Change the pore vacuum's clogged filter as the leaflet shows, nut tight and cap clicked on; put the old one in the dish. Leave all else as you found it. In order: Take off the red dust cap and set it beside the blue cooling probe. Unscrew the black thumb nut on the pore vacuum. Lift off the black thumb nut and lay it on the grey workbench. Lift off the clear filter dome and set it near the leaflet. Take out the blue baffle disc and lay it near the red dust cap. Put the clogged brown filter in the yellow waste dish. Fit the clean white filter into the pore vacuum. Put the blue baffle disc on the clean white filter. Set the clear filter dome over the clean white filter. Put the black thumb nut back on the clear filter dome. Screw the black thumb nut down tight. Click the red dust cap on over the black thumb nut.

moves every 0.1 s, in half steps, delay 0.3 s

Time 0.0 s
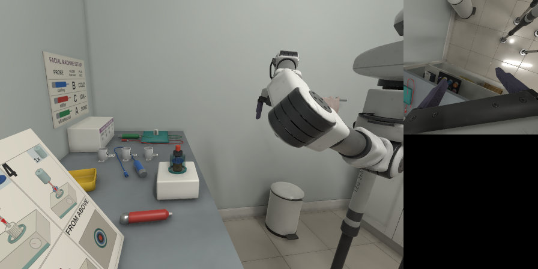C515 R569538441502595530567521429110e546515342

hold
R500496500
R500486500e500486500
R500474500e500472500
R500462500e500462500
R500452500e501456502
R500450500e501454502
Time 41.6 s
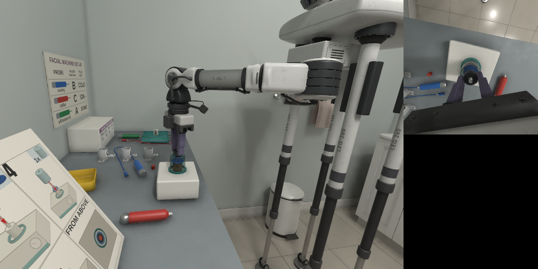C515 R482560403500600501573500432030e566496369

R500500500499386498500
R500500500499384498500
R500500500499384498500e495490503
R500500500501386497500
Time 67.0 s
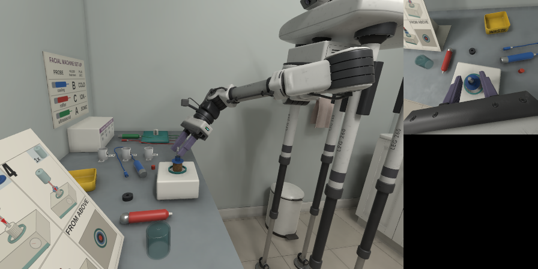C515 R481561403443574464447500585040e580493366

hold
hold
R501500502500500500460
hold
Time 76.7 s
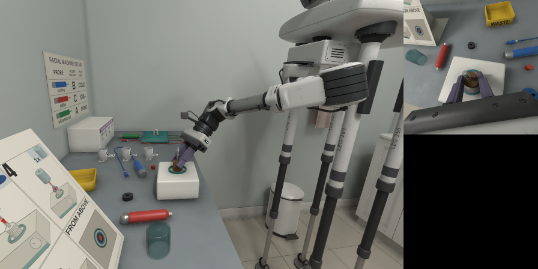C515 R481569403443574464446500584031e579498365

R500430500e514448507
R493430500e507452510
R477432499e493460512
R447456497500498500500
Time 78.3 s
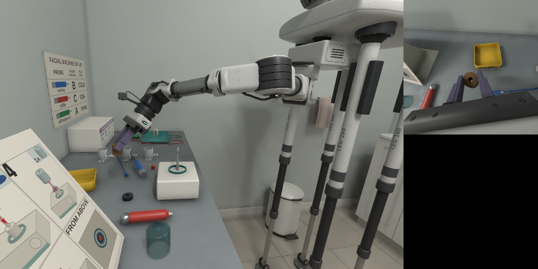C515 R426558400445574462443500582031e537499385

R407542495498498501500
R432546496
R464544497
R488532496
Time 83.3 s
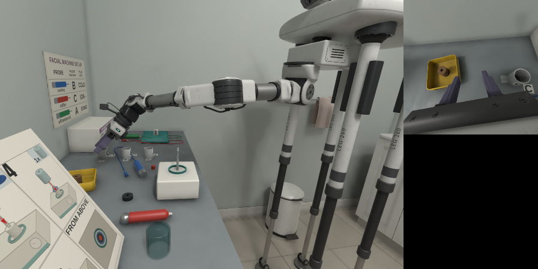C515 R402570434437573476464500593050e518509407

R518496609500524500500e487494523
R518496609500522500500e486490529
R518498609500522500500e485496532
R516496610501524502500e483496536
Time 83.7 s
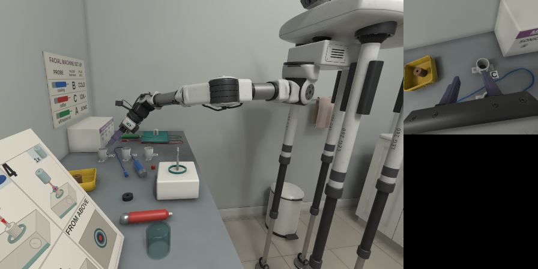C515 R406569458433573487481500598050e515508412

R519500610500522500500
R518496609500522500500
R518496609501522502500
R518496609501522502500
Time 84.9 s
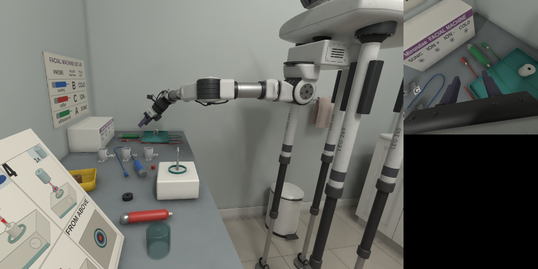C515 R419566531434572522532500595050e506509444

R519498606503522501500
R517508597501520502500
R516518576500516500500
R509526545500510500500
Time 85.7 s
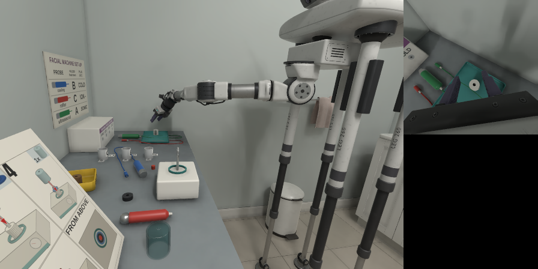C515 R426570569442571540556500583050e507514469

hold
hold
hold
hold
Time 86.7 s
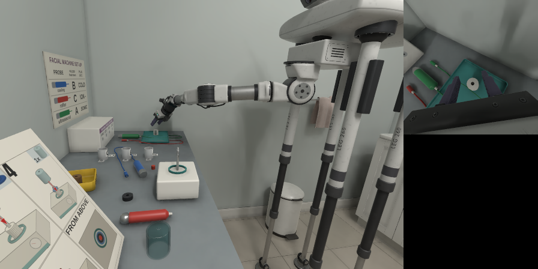C515 R426577568442571540556500583050e507517469

R500522500
R500514500
R500506500
hold
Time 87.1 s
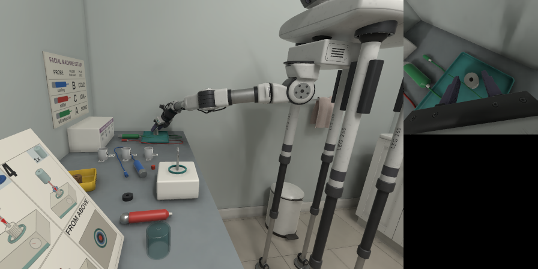C515 R426585567442571540556500583050e508522469

hold
R500500500500500500460
R500500500500500500460
R500500500500500500460
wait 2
R500500500500500500466
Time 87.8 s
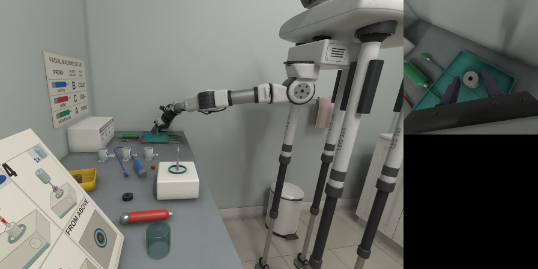C515 R426586567442571540557500582049e508522470

hold
hold
R500492500
R500478500497500499500
R503460491497498499500
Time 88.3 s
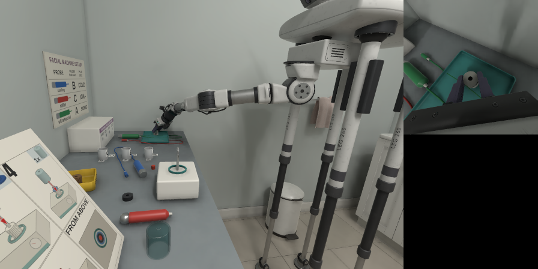C515 R426586567442571540557500582030e508522470

R509444474500494500500
R516444446500490500500
R526462417500484500500e489464413
R531476399500480500500
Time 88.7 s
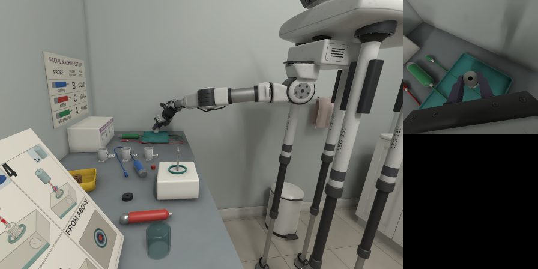C515 R427578565441571538555500584030e506517465

R533480395499478498500
R533478395499478498500
R533480395499478498500
R533480395499478498500
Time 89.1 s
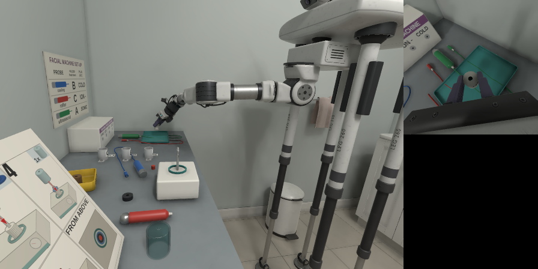C515 R433571545436571530543500590030e506511445

R533480395500478500500e524478414
R535480394500478500500e525478420
R535480394499478498500e530478424
R535480394499478498500e535480423
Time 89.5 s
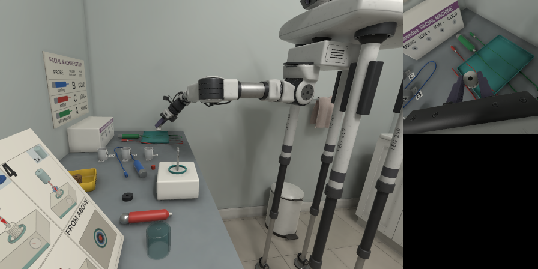C515 R441566522432571519528500596030e509507426

R535480394500478500500e538482428
R535480394500478500500e542482430
R535480394499478498500e546482433
R535478394499478498500e552478431
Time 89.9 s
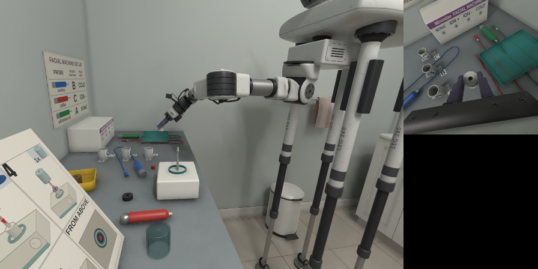C515 R448561499430571508512500599030e517503409

R535480394500478500500
R535478394500478500500
R535480394499478498500
R535480394499478498500e567478445
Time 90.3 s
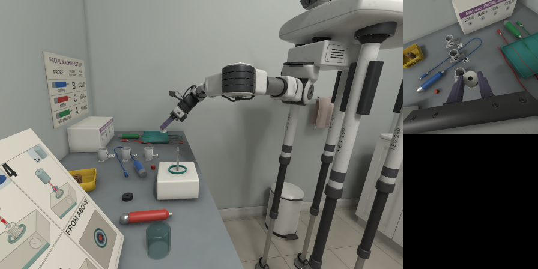C515 R456557476430571497496500600030e529499394

R535480394500478500500e572474449
R536478396500478500500
R536478396500478500500
R536480396499478498500
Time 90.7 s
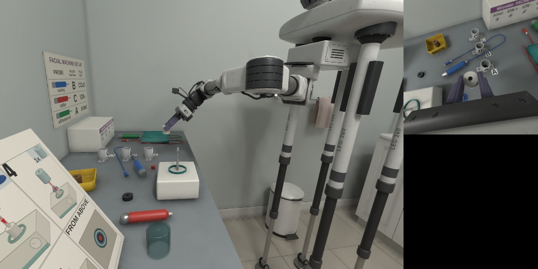C515 R464552453431571486479500598030e544495381

R536480396499478498500
R536480396500478500500e587482468
R537478398500480500500e587480475
R535484402500480500500e581486481
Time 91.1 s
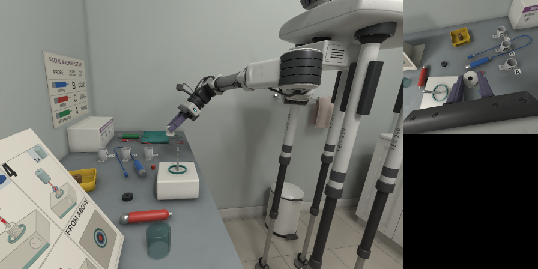C515 R471547430435571474464500593030e562492371

R534494407500480500500
R524506428500484500500
R513522462
R504526488
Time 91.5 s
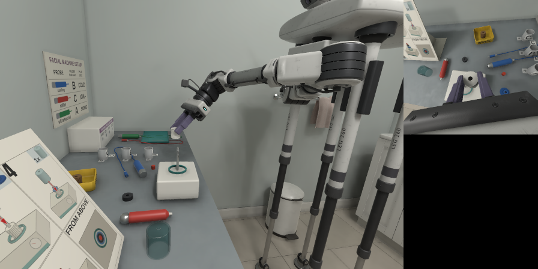C515 R479544408439571465450500586030e580489367

R501514497497498499500
hold
R500500500500500500500
hold
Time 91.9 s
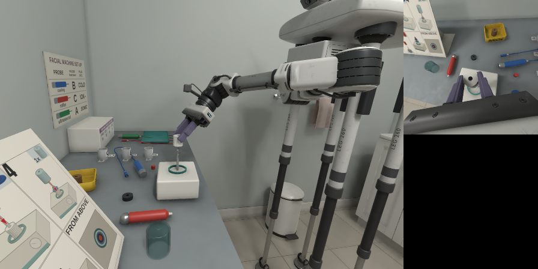C515 R481548403441571462447500585030e583491366

hold
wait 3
R500504500
R500506500
R500510500
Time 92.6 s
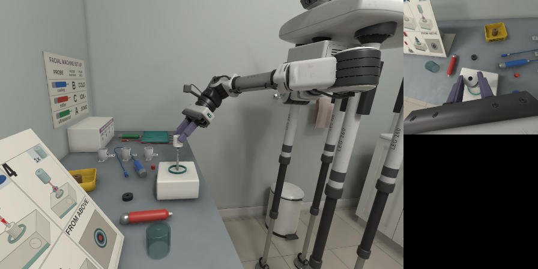C515 R481548403441571462447500585030e583491366

R500512500
R500512500
R500510500
R500510500
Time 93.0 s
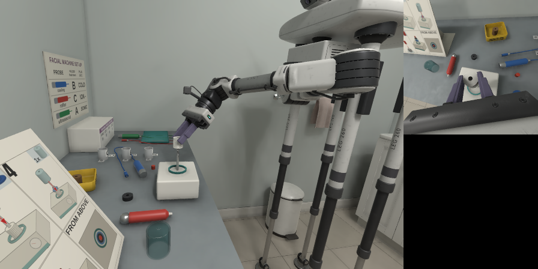C515 R481550403441571462447500585030e583492366

R500512500
R500512500
R500510500
R500510500
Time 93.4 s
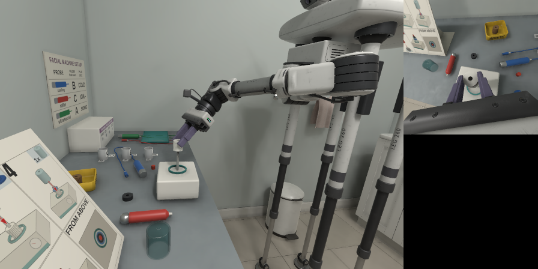C515 R481552403441571462447500585030e582494365

R500512500
R500512500
R500510500
R500506500
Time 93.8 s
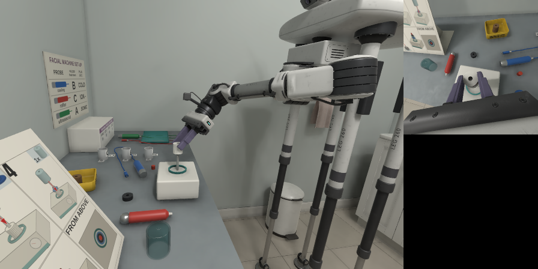C515 R481555402441571462447500585030e582496365

R500504500
R500504500
R500508500
R498506501
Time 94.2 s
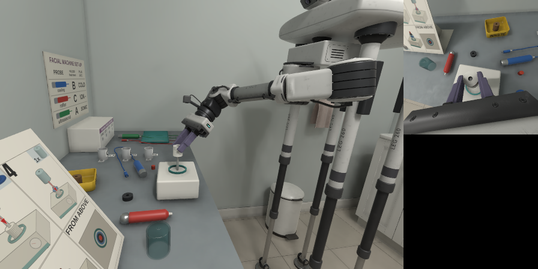C515 R481556402441571462447500585030e582497365

hold
hold
R500516500e497502499
R500530500
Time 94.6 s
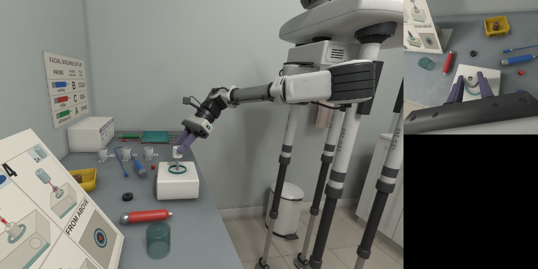C515 R481557403441571462447500585030e582498365

R500538500
R500542500
R500536500
R500526500
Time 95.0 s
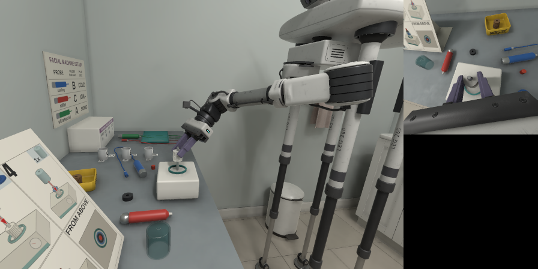C515 R481563403441571462447500585030e581500365

R500518500
R500512500
R500506500
hold
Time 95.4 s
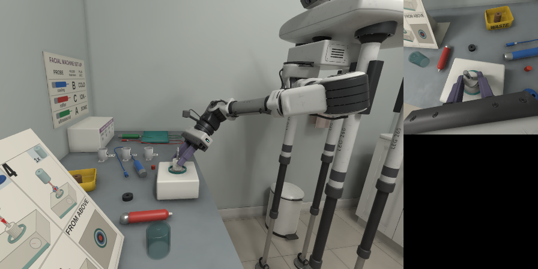C515 R481569403441571462447500585030e580505365

R500502500
hold
R500502500500500500520
hold
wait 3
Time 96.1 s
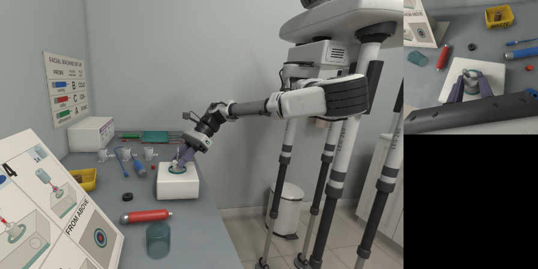C515 R481570403440571462447500585030e580505365

hold
R500496500
R503480501
R505458504e506468501
R509432506e510452500
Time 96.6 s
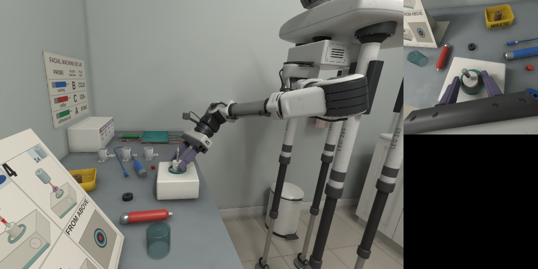C515 R481570403441571462447500585050e580505365

R511416509e512444504
R506420523
R498444543501500497500
R487492562
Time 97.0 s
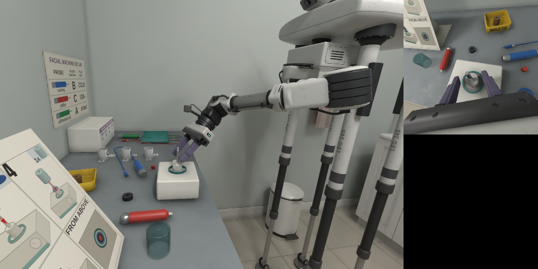C515 R482558404441571462447500585050e582496365

R482540577502500499500
R481562583502500499500
R482564584502500499500
R482562587501500497500
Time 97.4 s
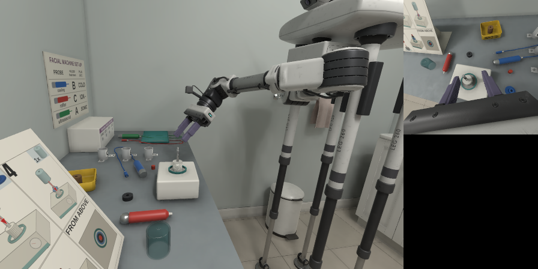C515 R481552414441572463447500585050e570495368

R482562584502500496500
R484566576
R487564562e437542543
R493554536e461530531
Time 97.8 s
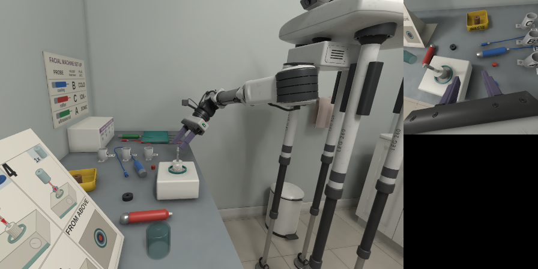C515 R477565433443573463447500585050e549505377

R498540516
R501522504502500499500
hold
hold
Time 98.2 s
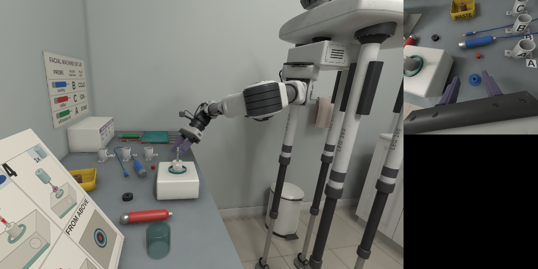C515 R475578444443574464446500584050e539513383

hold
hold
R492514496500500500490
R484530491
R486536493
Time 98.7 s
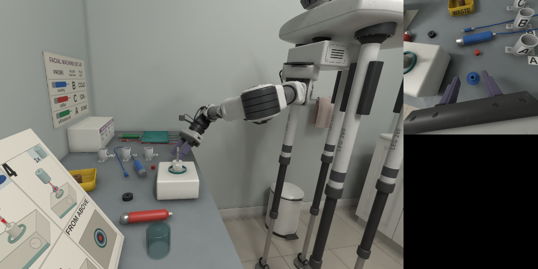C515 R475580445443574464447500585050e539513383

R493536497
R497526499
R498516501
R500508500
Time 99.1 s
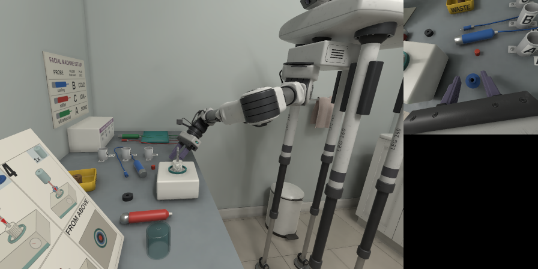C515 R472586443443574464447500584040e539517384

hold
hold
hold
R500500500501500502460
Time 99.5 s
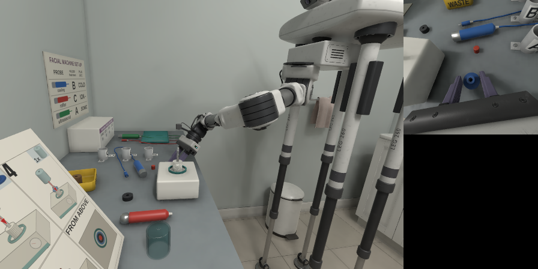C515 R472589443443574464447500585040e539518384

hold
hold
hold
hold
hold
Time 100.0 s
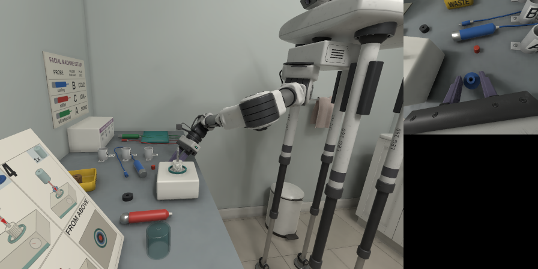C515 R472589443443574465447499585025e539518384

R500492500
R500478500
R500458493
R504434481
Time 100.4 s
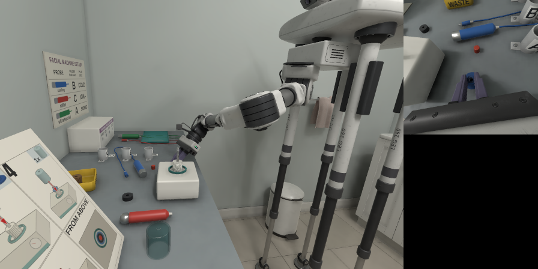C515 R472589443443574465447499585017e539518384

R509422460e536442471
R513422438
R517426421
R518430416
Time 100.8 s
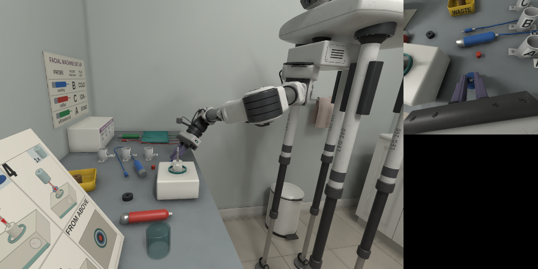C515 R473578440443574465447499585017e544510380

R519430417
R517428418e592444472
R517430418
R517438421
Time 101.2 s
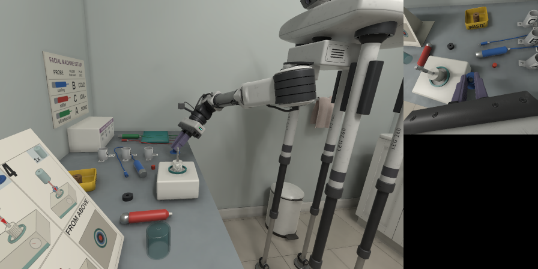C515 R476562423443574465447499585017e563498370

R513464438
R506502462
R502520484498500501500
R501514494
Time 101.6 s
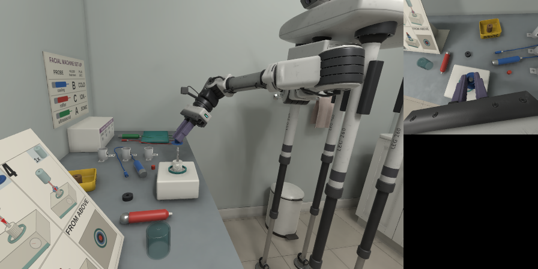C515 R480548406443574465446499584017e581489366

hold
hold
hold
hold
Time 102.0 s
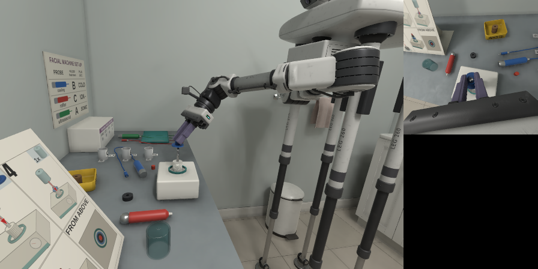C515 R481550403443574464447500585017e583491366

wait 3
R500504500
R500506500
R500510500
R500510500
R498512501
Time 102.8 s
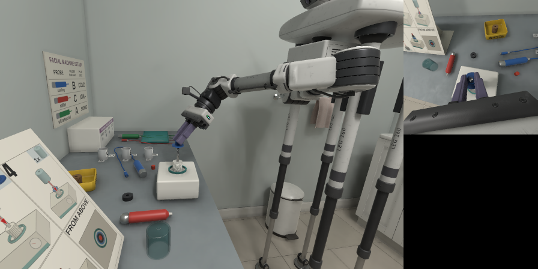C515 R481550403443574464447500585017e583492366

R498512501
R500512500
R500510500
R500512500
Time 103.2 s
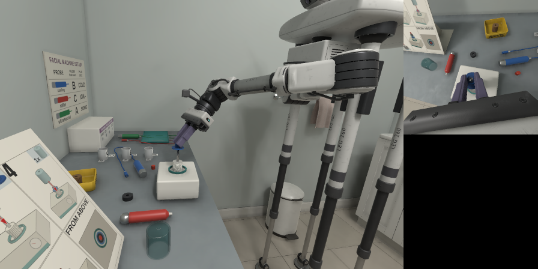C515 R481552403443574464447500585017e582493366

R500512500
R500512500
R500510500
R500510500
